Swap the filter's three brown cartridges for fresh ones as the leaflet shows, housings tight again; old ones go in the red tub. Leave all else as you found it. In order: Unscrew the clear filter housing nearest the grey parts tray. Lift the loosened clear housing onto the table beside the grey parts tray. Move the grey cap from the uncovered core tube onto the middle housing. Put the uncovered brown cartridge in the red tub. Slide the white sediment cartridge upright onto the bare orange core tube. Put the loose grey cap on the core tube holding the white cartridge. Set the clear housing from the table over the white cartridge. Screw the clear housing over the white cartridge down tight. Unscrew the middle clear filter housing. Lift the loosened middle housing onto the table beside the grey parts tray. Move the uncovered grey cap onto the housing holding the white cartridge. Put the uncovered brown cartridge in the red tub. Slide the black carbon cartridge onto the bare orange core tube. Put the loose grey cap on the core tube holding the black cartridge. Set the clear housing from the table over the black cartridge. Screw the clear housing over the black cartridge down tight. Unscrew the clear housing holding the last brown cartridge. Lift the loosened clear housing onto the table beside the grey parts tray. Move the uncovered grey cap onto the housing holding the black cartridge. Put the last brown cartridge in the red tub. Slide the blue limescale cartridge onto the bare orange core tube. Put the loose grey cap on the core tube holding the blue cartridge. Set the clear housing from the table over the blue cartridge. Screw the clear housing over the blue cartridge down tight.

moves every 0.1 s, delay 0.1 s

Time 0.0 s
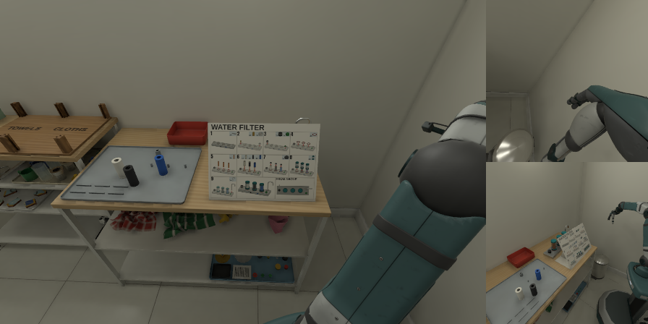C539 R648605374500600501577500564096t515488623i521606624m504606625e561545295

hold
R500499500
R500496500e500496500
R500491500e500491500
R500486500e500485500
R500482500e500481500
R500478500e500478500
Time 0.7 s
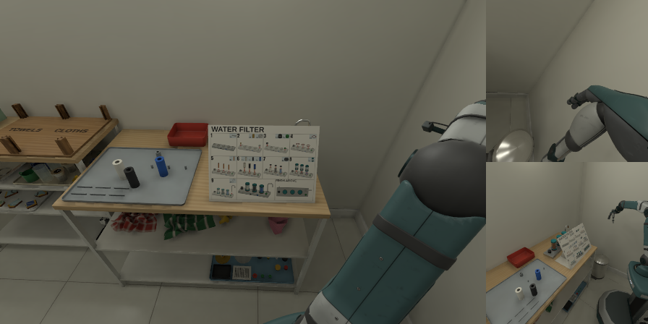C539 R648605374500600501577500564096t515488623i521606624m504606625e561543295

R500475500e500477500
R500471500e500477500
R500473500e500478500
R500477500e500479500
R500480500e500479500
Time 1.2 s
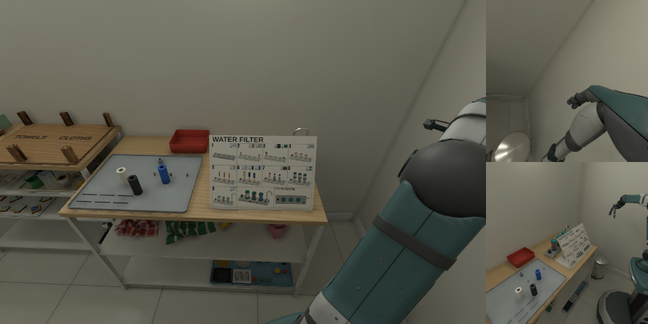C539 R648603374500600501577500564096t515488623i521606624m504606625e561543295

R500480500e500479500
R500479500e500478500
R500478500e500478500
R500478500e500478500
R500480500e500479500
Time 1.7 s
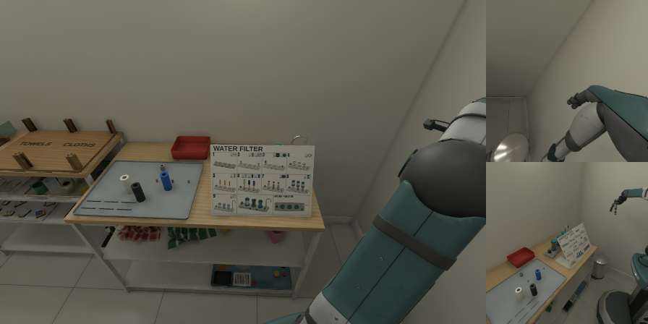C539 R648603374500600501577500564096t515488623i521606624m504606625e561543295

R500480500e500478500
R500478500e500477500
R500477500e500477500
R500476500e500478500
R500478500e500478500
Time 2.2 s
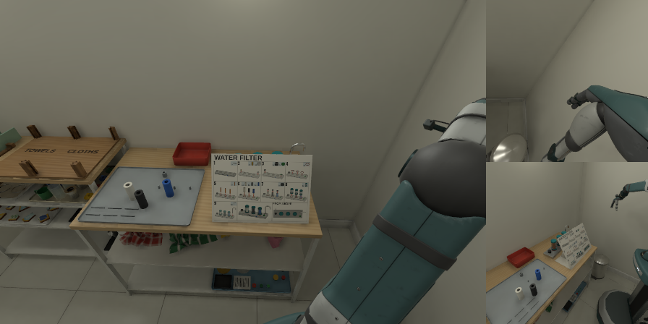C539 R648603374500600501577500564096t515488623i521606624m504606625e561543295

R500478500e500478500
R500478500e500478500
R500478500e500478500
R499478500e500478500
R499479500e500478500
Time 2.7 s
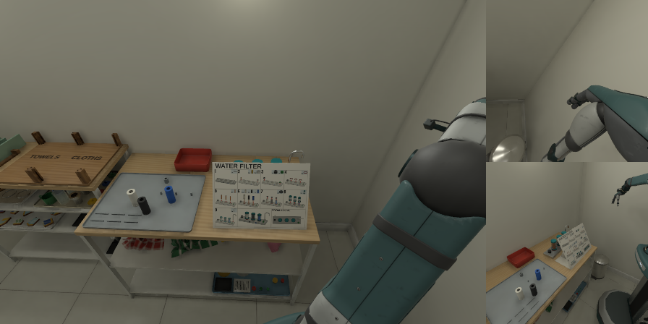C539 R648603374500600501577500564096t515488623i521606624m504606625e561543295

R500479500e500478500
R500478500e500478500
R500479500e500478500
R500478500e500478500
R500479500e500478500
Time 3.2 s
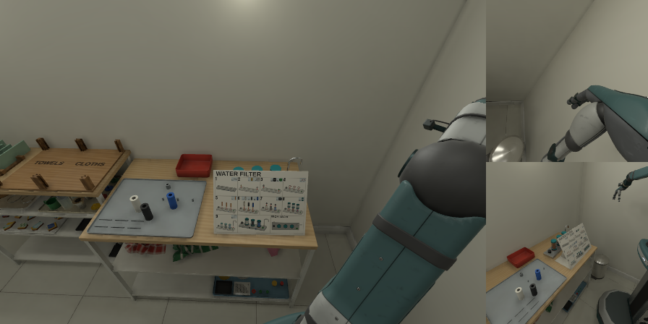C539 R648603374500600501577500564096t515488623i521606624m504606625e561543295

R500482500e500478500
R500486500e500480500
R500491500e500487500
R500495500
hold
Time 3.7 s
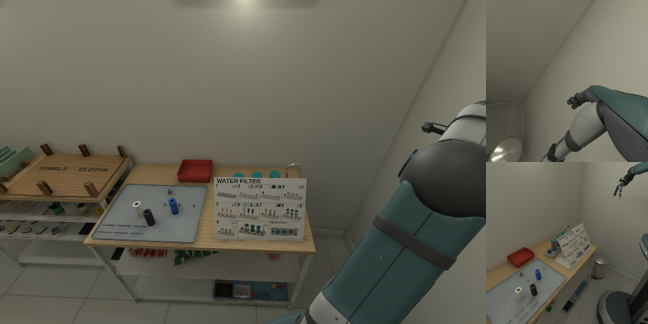C539 R648605374500600501577500564096t515488623i521606624m504606625e561545295

hold
hold
hold
B500500506
B500500518
B500500534
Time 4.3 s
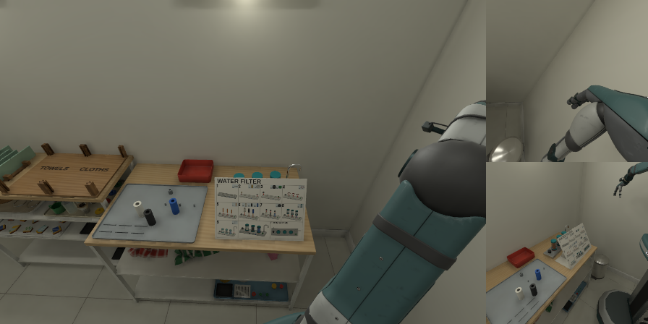C539 R648605374499600501577500564096t515488623i521606624m504606625e561545295

R499500500 B500500548
R499500501 B500500560
B500500570
R499499500 B500500575
R499499500 B500500577
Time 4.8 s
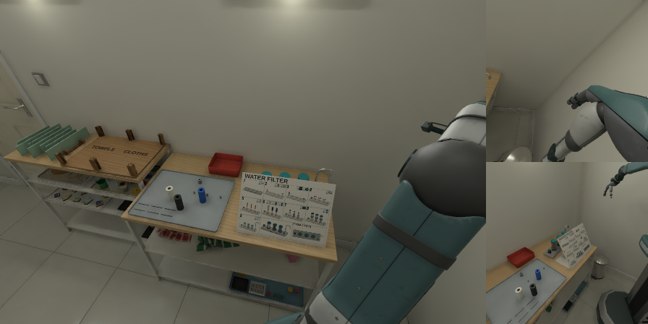C539 R648605374499600501576500564096t515488623i521606624m504606625e561545295

B500500576
B500500571
B500500563
R500500500 B500500552
B500500539
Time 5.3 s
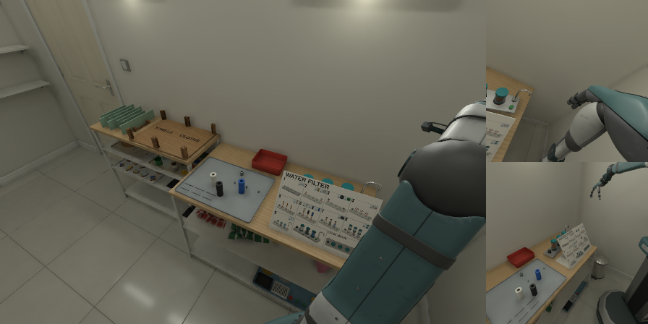C539 R648605374499600501576500564096t515488623i521606624m504606625e561545295

R501500499 B500500524
B501500509
R501500499 B508500501
B520500498
B533500499
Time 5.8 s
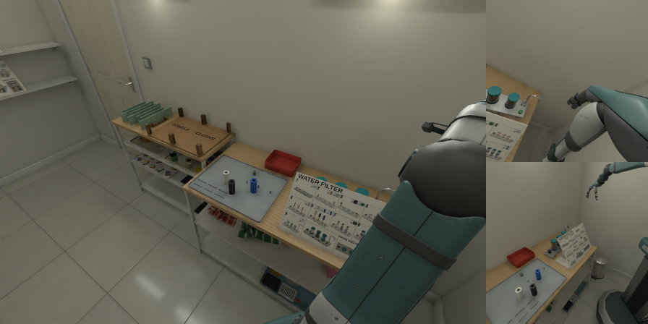C539 R648605374499600501577500564096t515488623i521606624m504606625e561545296

B544500499
B554500500
B561500500
B566500500
B568500500
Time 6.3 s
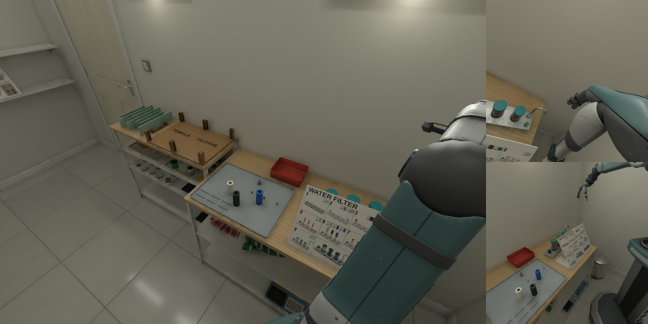C539 R648605374500600501577500564096t515488623i521606624m504606625e561545295

B568500500
B565500500
B559500500
B551500500
B541500500
